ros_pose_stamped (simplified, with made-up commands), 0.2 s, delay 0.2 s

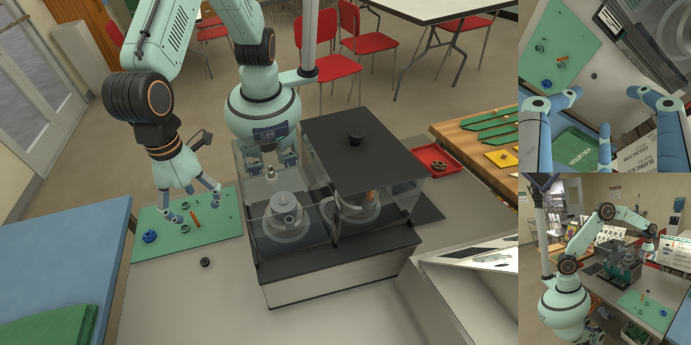R 494 -261 1007, 1 -1 -100, 98 21 1, 72, tips 0 -44 147, 38 22 147, -38 22 147. Base. Camera 868 -132 1418, -71 5 -70, 21 97 -15
pose: {position: {x: 0.4939, y: -0.2607, z: 1.0068}, orientation: {x: 0.629, y: 0.778, z: -0.001, w: 0.005}}
gripper: {position: 0.0724}
thumb: {thumb_x: 0.0000, thumb_y: -0.0442, thumb_z: 0.1467}
index: {index_x: 0.0384, index_y: 0.0222, index_z: 0.1469}
middle: {middle_x: -0.0381, middle_y: 0.0223, middle_z: 0.1467}
base: {forward: 0.0000, left: 0.0000, turn_left: 0.000}

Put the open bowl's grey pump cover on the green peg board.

pose: {position: {x: 0.5069, y: -0.2030, z: 1.0926}, orientation: {x: 0.629, y: 0.778, z: -0.001, w: 0.002}}
gripper: {position: 0.0730}
thumb: {thumb_x: 0.0000, thumb_y: -0.0443, thumb_z: 0.1468}
index: {index_x: 0.0387, index_y: 0.0227, index_z: 0.1469}
middle: {middle_x: -0.0378, middle_y: 0.0226, middle_z: 0.1462}
base: {forward: -0.0002, left: 0.0000, turn_left: 0.000}
